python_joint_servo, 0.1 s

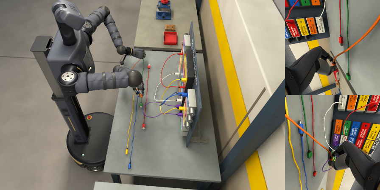R joints 86 -7 -126 107 44 -113 84, 428 -39 110, 27 -77 -58, 94 33 0, 1, tips 15 36 125, 16 59 127, 6 45 64, -10 42 57, -22 42 52. L joints 60 75 -111 123 -21 -67 51, 450 410 70, 40 72 -57, -87 49 0, 2, tips 15 -35 124, 16 -59 126, 6 -45 64, -10 -41 57, -21 -41 51. Torso joints 737. Base. Camera 435 -960 1260, 0 62 -78, 100 -1 0
right.servo_j([1.508, -0.128, -2.194, 1.870, 0.762, -1.969, 1.463])
right.gripper.move(0.001)
right.move_thumb(0.015, 0.036, 0.125)
right.move_index(0.016, 0.059, 0.127)
right.move_middle(0.006, 0.045, 0.064)
right.move_ring(-0.010, 0.042, 0.057)
right.move_little(-0.022, 0.042, 0.052)
left.servo_j([1.046, 1.317, -1.933, 2.147, -0.370, -1.173, 0.896])
left.gripper.move(0.002)
left.move_thumb(0.015, -0.035, 0.124)
left.move_index(0.016, -0.059, 0.126)
left.move_middle(0.006, -0.045, 0.064)
left.move_ring(-0.010, -0.041, 0.057)
left.move_little(-0.021, -0.041, 0.051)
torso.move(0.737)
base.move(0.000, 0.000, 0.000)

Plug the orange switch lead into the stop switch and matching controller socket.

right.servo_j([1.538, -0.039, -2.122, 1.886, 0.599, -1.879, 1.238])
right.gripper.move(0.000)
right.move_thumb(0.017, 0.053, 0.119)
right.move_index(0.019, 0.041, 0.120)
right.move_ring(-0.010, 0.042, 0.056)
right.move_little(-0.021, 0.041, 0.052)
left.servo_j([1.113, 1.301, -1.915, 2.109, -0.356, -0.996, 0.806])
left.gripper.move(0.000)
left.move_thumb(0.017, -0.051, 0.119)
left.move_index(0.019, -0.043, 0.120)
left.move_middle(0.006, -0.045, 0.063)
left.move_ring(-0.010, -0.042, 0.057)
base.move(0.000, 0.000, 0.001)
